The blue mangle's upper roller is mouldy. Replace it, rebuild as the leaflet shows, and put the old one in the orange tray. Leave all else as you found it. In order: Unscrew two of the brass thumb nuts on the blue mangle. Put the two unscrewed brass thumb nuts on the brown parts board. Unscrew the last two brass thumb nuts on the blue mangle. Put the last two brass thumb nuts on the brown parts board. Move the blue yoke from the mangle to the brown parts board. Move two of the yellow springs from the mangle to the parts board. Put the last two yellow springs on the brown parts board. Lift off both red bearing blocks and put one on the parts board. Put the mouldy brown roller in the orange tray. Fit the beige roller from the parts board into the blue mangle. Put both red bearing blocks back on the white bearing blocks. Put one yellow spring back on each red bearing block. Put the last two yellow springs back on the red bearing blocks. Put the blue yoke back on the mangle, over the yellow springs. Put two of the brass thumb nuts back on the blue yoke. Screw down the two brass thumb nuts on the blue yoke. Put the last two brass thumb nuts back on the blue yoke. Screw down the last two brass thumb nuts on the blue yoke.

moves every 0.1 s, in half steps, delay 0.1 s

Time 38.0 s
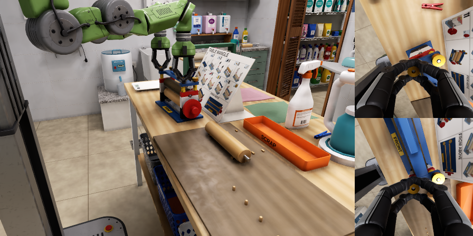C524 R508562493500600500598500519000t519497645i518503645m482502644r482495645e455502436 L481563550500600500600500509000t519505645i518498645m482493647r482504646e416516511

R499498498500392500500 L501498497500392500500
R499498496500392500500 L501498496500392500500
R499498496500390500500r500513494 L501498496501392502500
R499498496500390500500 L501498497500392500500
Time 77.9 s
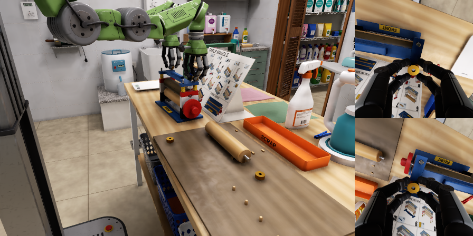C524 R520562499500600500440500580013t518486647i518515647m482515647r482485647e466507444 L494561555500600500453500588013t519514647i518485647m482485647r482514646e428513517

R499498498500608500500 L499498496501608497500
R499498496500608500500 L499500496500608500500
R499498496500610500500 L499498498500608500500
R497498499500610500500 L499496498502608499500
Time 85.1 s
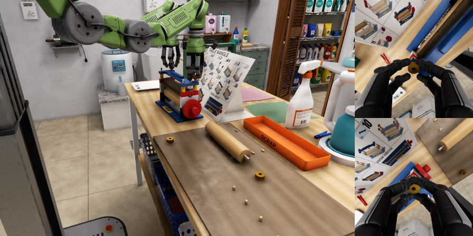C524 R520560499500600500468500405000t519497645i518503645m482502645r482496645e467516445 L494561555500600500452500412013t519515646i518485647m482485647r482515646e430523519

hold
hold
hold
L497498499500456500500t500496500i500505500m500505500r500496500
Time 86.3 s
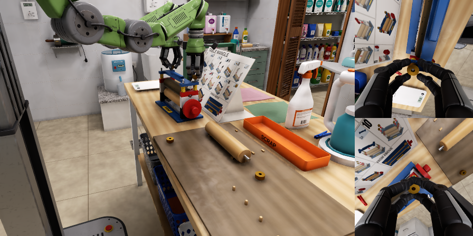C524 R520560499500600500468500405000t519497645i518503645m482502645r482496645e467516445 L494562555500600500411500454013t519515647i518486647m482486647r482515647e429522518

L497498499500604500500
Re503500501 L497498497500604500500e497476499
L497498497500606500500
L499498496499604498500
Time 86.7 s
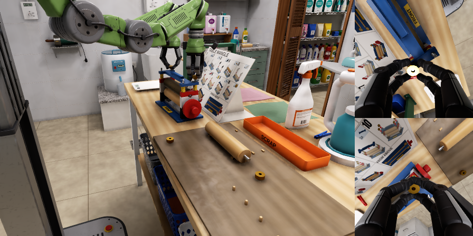C524 R520560499500600500468500405000t519497645i518503645m482502645r482496645e467516445 L494562555500600500405500530013t519515647i518486647m482486647r482515647e429518518

L499498496499604498500
L499496498502604499500
L497498499502604499500
L497498499500604500500
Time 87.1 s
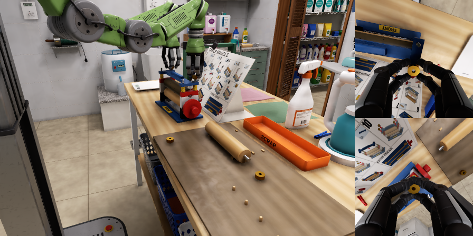C524 R520561499500600500468500405000t519497645i518503645m482502645r482496645e467516445 L494562555500600500453500588013t519515647i518486647m482486647r482515647e428515517

L497498497500604500500
L499498496502604499500
L499498496502604499500
L499498498500604500500
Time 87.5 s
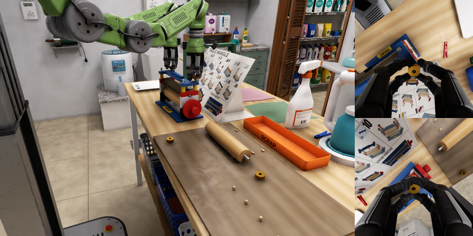C524 R520560499500600500468500405000t519497645i518503645m482502645r482496645e467516445 L494562555500600500529500596013t519515647i518486647m482486647r482515647e427511517

L497498499500604500500
L497496499499604498500
L497498497499604498500
L499498496502604499500
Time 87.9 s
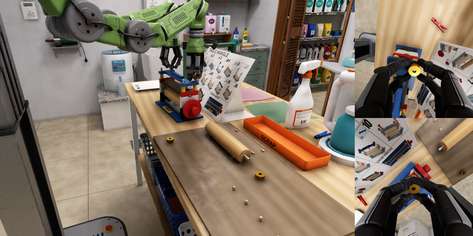C524 R520561499500600500468500405000t519497645i518503645m482502645r482496645e467516445 L494562556500600500588500548013t519515647i518486647m482486647r482515647e427508517

L499498496502604499500
L497498497500604500500e503496501
L497498499500604500500t500497500i500503500m500503500r500497500
L499498498499604498500t500495500i500505500m500505500r500495500e503500503
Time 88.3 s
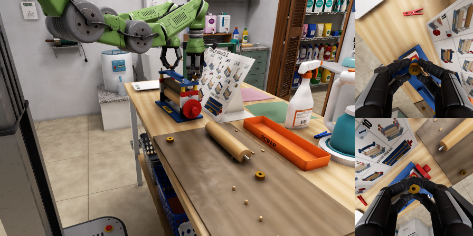C524 R520561499500600500468500405000t519497645i518503645m482502645r482496645e467517445 L493562555500600500596500472013t519515647i518486647m482486647r482515647e427505517

L499498498499598498500t500495500m500505500r500495500
L497498497500562500500t500495500i500505500m500505500r500495500
Lt500495500i500505500m500505500r500495500
Lt500495500i500505500m500505500r500495500
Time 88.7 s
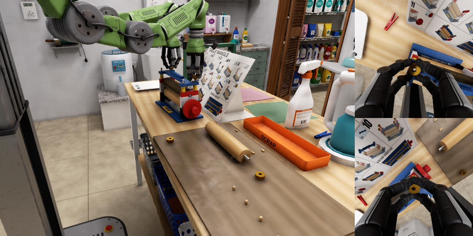C524 R520560499500600500468500405000t519497645i518503645m482502645r482496645e467517445 L494562555500600500566500425002t519509647i518491647m482491647r482509647e427504517

Lt500498499i500502499m500503499r500498499
L497498497500492500500t500495497i500507496m500507496r500493496
L497498497500456500500t499493496i500510495m500510495r500490495
L497498497500418500500t499492496i500511495m500510495r500489495
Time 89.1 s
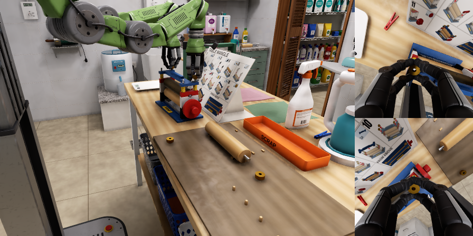C524 R520561499500600500468500405000t519497645i518503645m482502645r482496645e467517445 L494562555500600500571500429000t519507646i518493646m482494646r482507646e427504517

L497498497500400500500m500510496
L499498496500396500500t500494498i500509496m500512495r500488495
L499498496500394500500t500493497i500510495m500513494r500486494
L497498497501396502500m500514493r500485493
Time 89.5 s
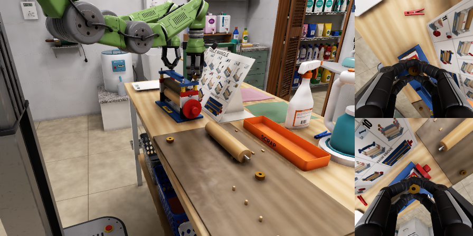C524 R520560499500600500468500405000t519497645i518503645m482502645r482497645e467517445 L494562555500600500600500495000t519504645i518497645m482495646r482507646e427508517

L497498499501396502500t499492496i500511495
L499498498500396500500
L499498498500394500500
L497498499500396500500
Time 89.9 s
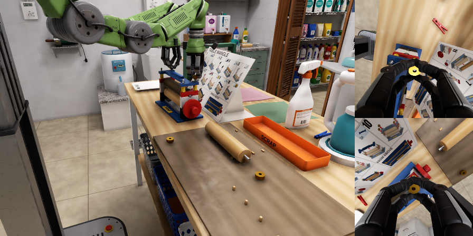C524 R520561499500600500468500405000t519497645i518503645m482502645r482496645e467517445 L494562555500600500574500567000t519504646i518498645m482495646r482506646e427513517

L497498499500396500500
Ri500493497 L497498499501396502500
L497498499499396503500t500492496
L495498498500394500500
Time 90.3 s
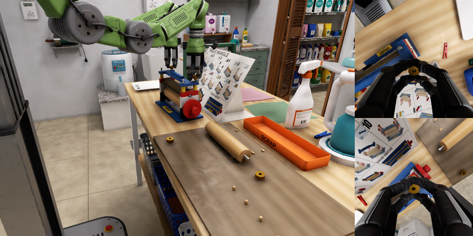C524 R520561498500600500468500405000t519497645i518503645m482502645r482496645e467517445 L494562555500600500505500600000t519504645i518498645m482498645r482503645e428517517

L495498498500396500500
L495498498500396500500i500512494
L495498498498396501500
L497498497498396501500
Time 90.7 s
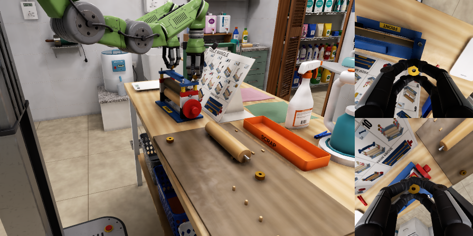C524 R520561499500600500468500405000t519497645i518503645m482502645r482497645e467517445 L494561555500600500433500575000t519503645i518496646m482497645r482503645e429520518

L497498497500396500500e508506504
L497498497501396502500
Re503500503 L497498497500394500500e503496501
L497500497500396500500
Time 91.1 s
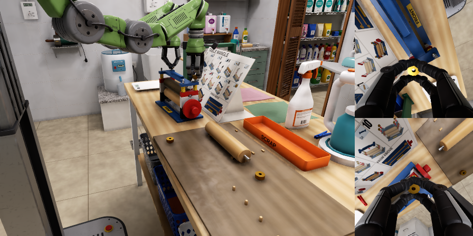C524 R520560499500600500468500405000t519497645i518503645m482502645r482496645e467517445 L494562555500600500400500506000t519503645i518496646m482497645r482503645e430523518

Re503500503 L497498497500396500500e503498503
L497498497498396501500e503496503
L497498497500396500500
L496498499500402500500
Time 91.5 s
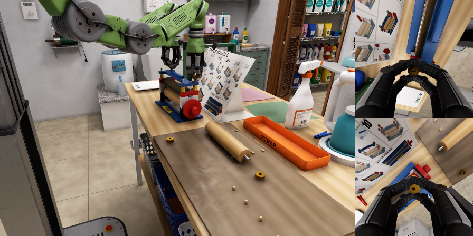C524 R520561499500600500468500405000t519497645i518503645m482502645r482496645e467517445 L494562555500600500425500434000t519503645i518496646m482496645r482503645e430522518

L496494499500438500500
L497492497
L497490497
L495488498t499494497i500510495m500511495r500491496
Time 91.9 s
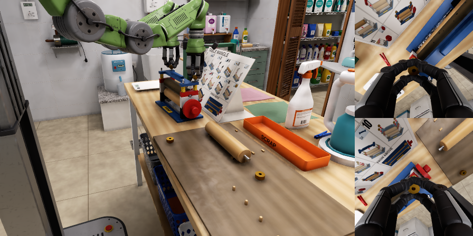C524 R520561499500600500468500405000t519497645i518503645m482502645r482497645e467517445 L494561555500600500454500411000t519503645i518497645m482496645r482503645e430524519

L497492499500500500500t499495498i500508496m500509496r500492497
L497496499t499494497i500509495m500511495r500491496
Li500508496m500509495r500492496
Lt499495498m500509496r500493497
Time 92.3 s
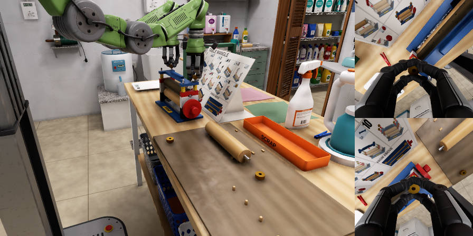C524 R520561499500600500468500405000t519497645i518503645m482502645r482496645e467517445 L494560555500600500455500411000t519503645i518497645m482497646r482503645e430523519

R497494497 L497494497r500492496
R497476497 L497476497t499494497i500510495m500511495r500490495
R498460494500502500500 L498458494500502500500t500492496i500511494m500513493r500489494
R501458478500512500500 L501456478500512500500t500495498i500508497m500509496r500492497
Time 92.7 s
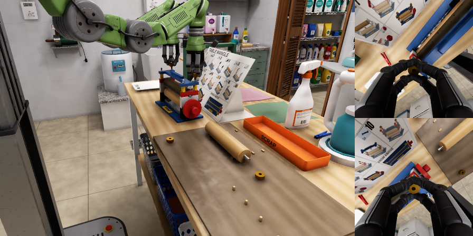C524 R520557499500600500467500405000t519497645i518503645m482502645r482496645e467516445 L494557555500600500454500411000t519503646i518497645m482497646r482503645e431522519

R504468458500524500500 L504468458500524500500t500494497i500508496m500510495r500491496
R511484435500538500500t500505498i500492496m500492496r500508496 L509482435502536499500i500508497m500509496r500492497
R514496419500550500500t500506497i500491495m500491495r500510495 L516494418500546500500t499494497
R516502412499556503500t499507497i500489495m500489495r500511495 L517500411500552500500
